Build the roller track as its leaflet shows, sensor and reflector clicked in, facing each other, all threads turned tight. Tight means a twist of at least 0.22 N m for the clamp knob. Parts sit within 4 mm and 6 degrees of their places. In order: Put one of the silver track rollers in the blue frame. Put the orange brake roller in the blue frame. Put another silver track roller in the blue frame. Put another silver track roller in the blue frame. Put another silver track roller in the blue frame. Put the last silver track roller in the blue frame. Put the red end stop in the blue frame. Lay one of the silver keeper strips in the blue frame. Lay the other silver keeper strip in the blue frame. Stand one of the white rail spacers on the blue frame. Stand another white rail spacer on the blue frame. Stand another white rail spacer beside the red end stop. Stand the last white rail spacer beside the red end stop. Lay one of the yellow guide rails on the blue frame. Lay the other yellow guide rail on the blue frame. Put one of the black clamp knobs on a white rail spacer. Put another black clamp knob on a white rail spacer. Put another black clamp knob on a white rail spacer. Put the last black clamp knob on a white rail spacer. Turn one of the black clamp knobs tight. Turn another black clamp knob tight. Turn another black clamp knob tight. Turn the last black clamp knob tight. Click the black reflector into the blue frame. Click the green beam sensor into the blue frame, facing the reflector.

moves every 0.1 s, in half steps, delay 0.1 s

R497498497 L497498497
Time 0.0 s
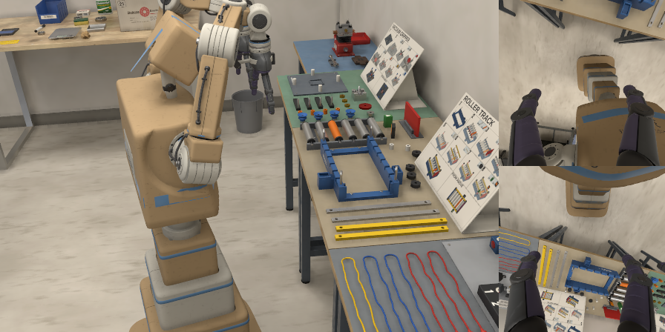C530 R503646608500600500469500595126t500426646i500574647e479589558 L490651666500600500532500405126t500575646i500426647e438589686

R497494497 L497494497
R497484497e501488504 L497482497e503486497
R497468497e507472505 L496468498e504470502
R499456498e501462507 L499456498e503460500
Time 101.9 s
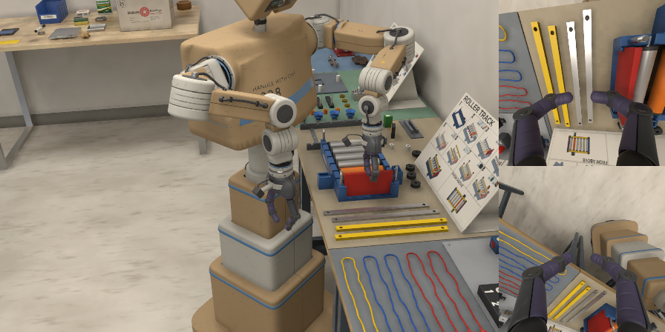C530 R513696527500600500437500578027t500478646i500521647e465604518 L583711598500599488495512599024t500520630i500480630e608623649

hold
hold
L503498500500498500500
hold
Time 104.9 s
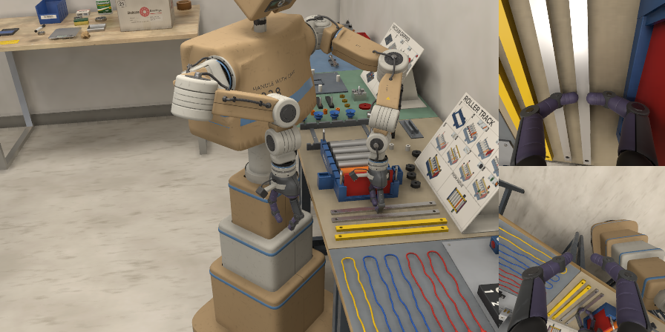C530 R514696527500600500437500577027t500478646i500521647e466604518 L590741599501599489494511599010t500515626i500488631e606643650

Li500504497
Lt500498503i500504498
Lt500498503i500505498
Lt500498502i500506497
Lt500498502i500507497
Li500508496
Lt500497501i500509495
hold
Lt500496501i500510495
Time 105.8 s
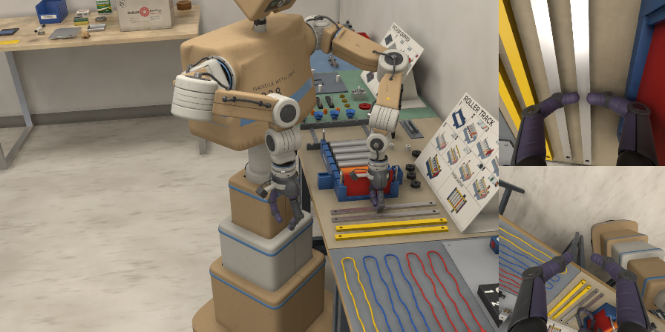C530 R514696527500600500437500577027t500478646i500521647e466604518 L590741599501599489494511599009t500515626i500489630e606643650

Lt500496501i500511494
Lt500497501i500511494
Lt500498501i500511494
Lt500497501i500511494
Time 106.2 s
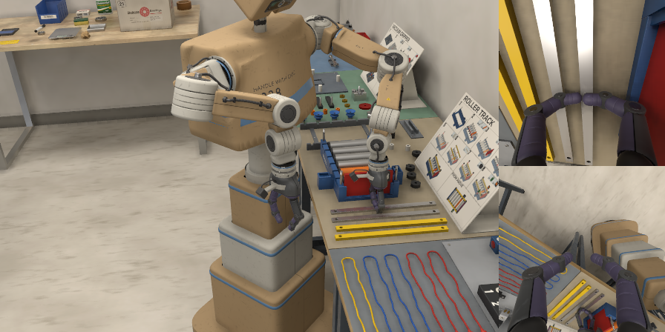C530 R514696527500600500437500577027t500478646i500521647e466604518 L590742598501599488494512599000t500509625i500493629e605643650

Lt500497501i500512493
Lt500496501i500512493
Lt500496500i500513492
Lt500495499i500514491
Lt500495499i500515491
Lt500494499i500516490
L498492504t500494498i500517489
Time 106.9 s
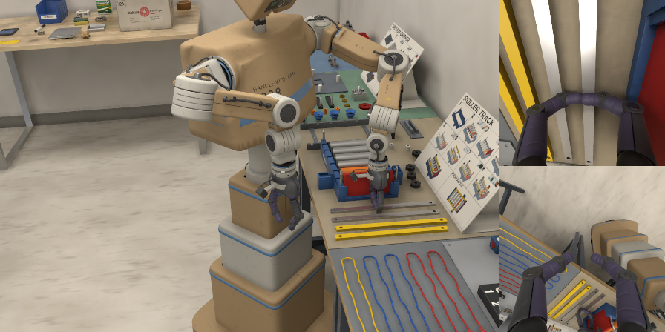C530 R514696527500600500437500577027t500478646i500521647e466604518 L590742599501599488494512599000t500507625i500495629e605643650

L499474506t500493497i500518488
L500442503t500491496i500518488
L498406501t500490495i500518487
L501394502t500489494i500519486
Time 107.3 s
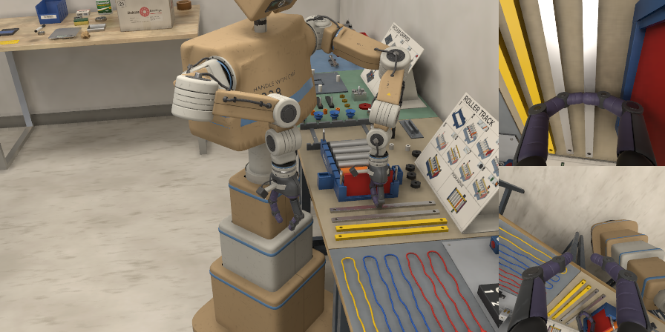C530 R514696527500600500437500577027t500478646i500521647e466604518 L590735599501599488494512599000t500508627i500497629e607639651

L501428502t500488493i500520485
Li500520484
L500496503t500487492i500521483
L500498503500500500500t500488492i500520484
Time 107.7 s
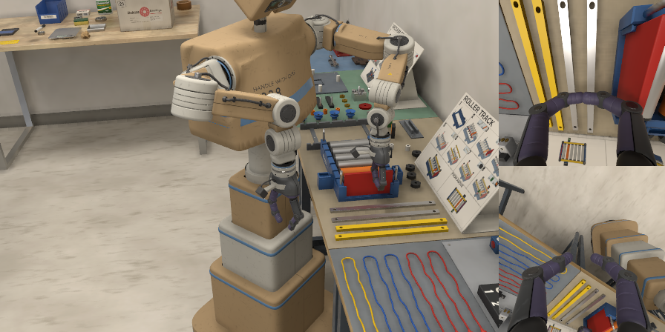C530 R514696527500600500437500577027t500478646i500521647e466604518 L590721599501599488494512599000t500507628i500497630e610631652

L498506504t500492495i500515489
L497516505t500497497i500509493
L501486502t500501500i500503498
L510434497t500503501i500499499
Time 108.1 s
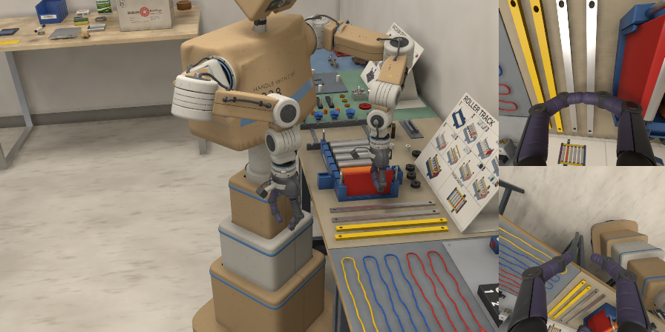C530 R514696527500600500437500577027t500478646i500521647e466604518 L590723599501599488494512599000t500508628i500497630e609632652

L534424485t500504501i500496500
L564452474t500509501i500489500
L585478488t500512502i500484501
L594492514t500510501i500485501
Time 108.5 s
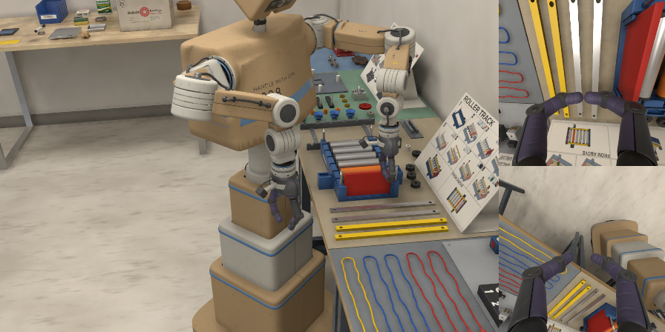C530 R514696527500600500437500577027t500478646i500521647e466604518 L597711595501599488494512599004t500513629i500493630e610625652

L583510536
L563526547t500501500i500496500e522508536
L534534536i500499500
L512532518
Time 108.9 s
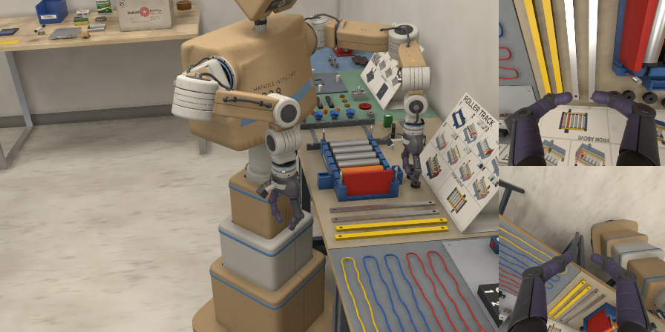C530 R514696527500600500437500577027t500478646i500521647e466604518 L615714601500599488494512599028t500523630i500478631e615625659

L502520506i500501500
L500506503t500499500
hold
Li500501500
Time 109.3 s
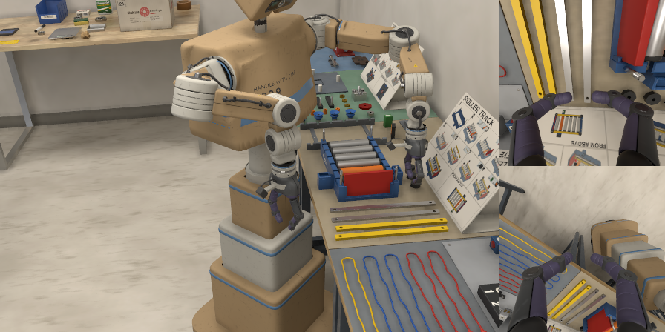C530 R514696527500600500437500577027t500478646i500521647e466604518 L617719602501599488494512599026t500522630i500479631e615627660

hold
hold
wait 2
L509514505
L521536506500502500500
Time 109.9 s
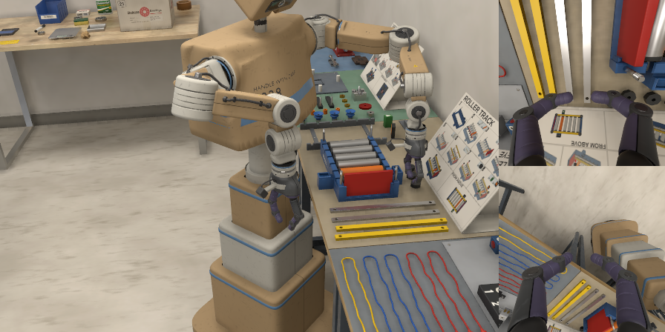C530 R514696527500600500437500577027t500478646i500521647e466604518 L617719602501599488494512599025t500521630i500480631e615627660

L533560506
L538578508
L526574507
L509560505
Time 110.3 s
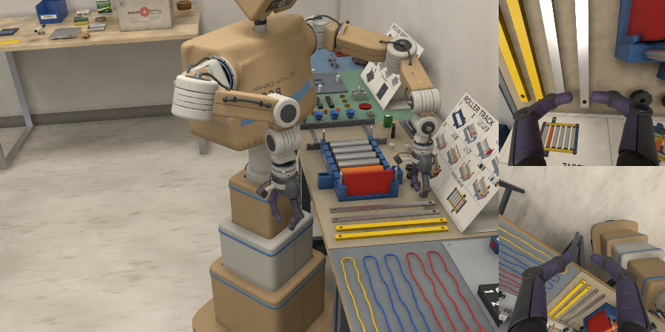C530 R514696527500600500437500577027t500478646i500521647e466604518 L624734604500599489495511599025t500521630i500480631e613636658

L501542504497502500500
L498524504
L500508503499500498500
L500500503
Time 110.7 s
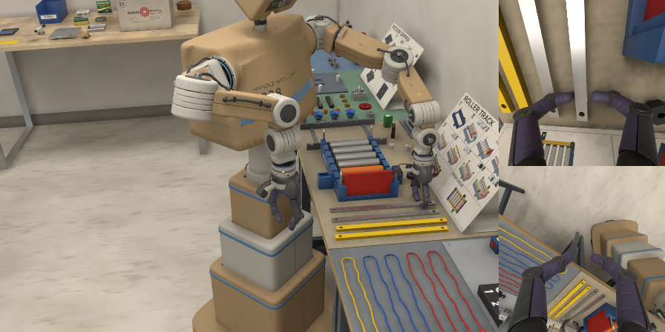C530 R514696527500600500437500577027t500478646i500521647e466604518 L625742604500599488496512599024t500521630i500480631e611643657

hold
Lt500496501i500505500
hold
Li500505500
Lt500497501i500505500
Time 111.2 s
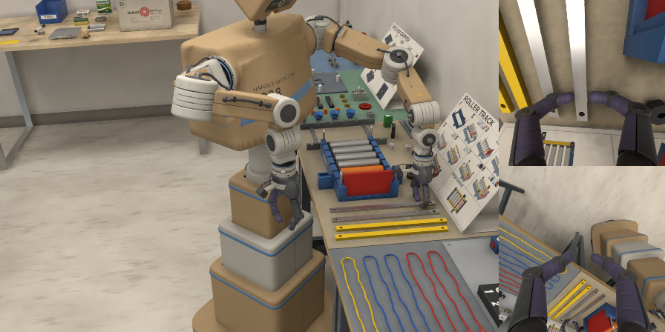C530 R514696527500600500437500577027t500478646i500521647e466604518 L625742604500599488496512599018t500518630i500483631e610643656

Li500500499
Lt500502500i500501499
Lt500499498i500507496
Lt500495496i500513493
Lt500492496i500515492
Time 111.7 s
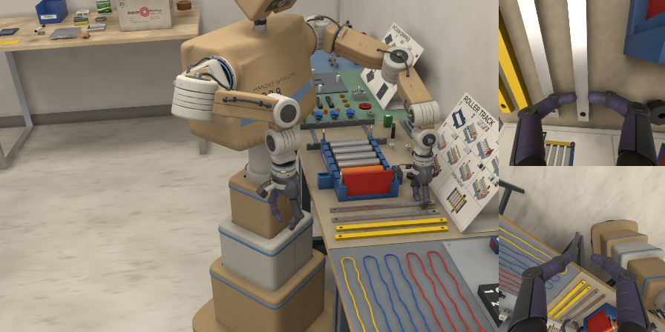C530 R514696527500600500437500577027t500478646i500521647e466604518 L625742604500599488496512599014t500516629i500486630e610643656

Li500513494
Lt500491496i500514494
hold
Lt500491495
L497500503
L490500500
L482500497
L477498493
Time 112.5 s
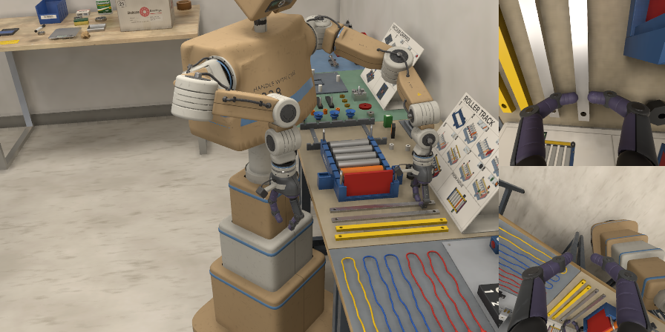C530 R514696527500600500437500577027t500478646i500521647e466604518 L625742603501599488495512599012t500516630i500487630e610643656

L475498492
L477498493
L482498497t500493496i500510495
L489500499t500498499i500504499
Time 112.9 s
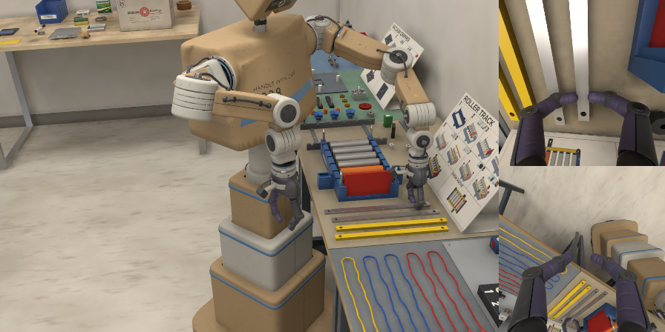C530 R514696527500600500437500577027t500478646i500521647e466604518 L620742601500599488495512599012t500516630i500487630e610643655

Lt500501500i500499500
Lt500503500i500497500
Lt500505500i500494500
Lt500507501i500492501
